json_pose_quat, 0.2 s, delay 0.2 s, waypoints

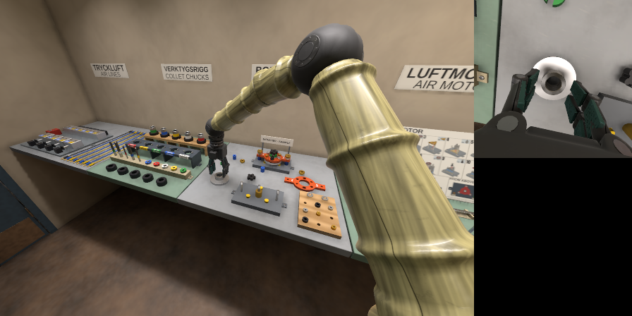R 817 59 58, -1 -1 -100, -39 -92 1, 60. Base. Head -2 31. Camera 140 -5 536, 86 -4 -51, -4 -100 0
{"arm": {"position": [0.817, 0.059, 0.058], "rotation": [0.003, 0.980, -0.197, -0.003], "gripper": 0.060}, "base": [0.000, 0.000, 0.000], "head": [-0.042, 0.538]}

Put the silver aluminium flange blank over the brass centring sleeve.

{"arm": {"position": [0.820, 0.059, 0.050], "rotation": [0.000, 0.981, -0.196, -0.002]}, "head": [-0.040, 0.538]}
